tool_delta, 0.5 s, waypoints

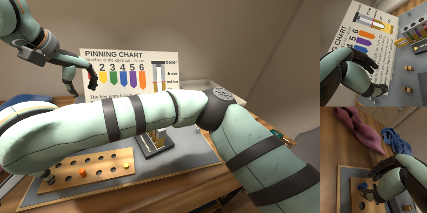R -240 314 144, 0 100 0, -90 0 44, 28, tips 12 19 104, 18 60 105, 3 60 105. L -197 176 309, -6 100 5, -47 2 -88, 36, tips 13 -15 105, 18 -64 105, 3 -64 106. Base. Head -16 17. Camera 372, 5 57 82, 100 -9 0

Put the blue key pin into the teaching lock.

R500500520500500500501t500500500i500499500m500500499 L500499500500500500500t500500500i500500500m500501500 B500500500 E501501
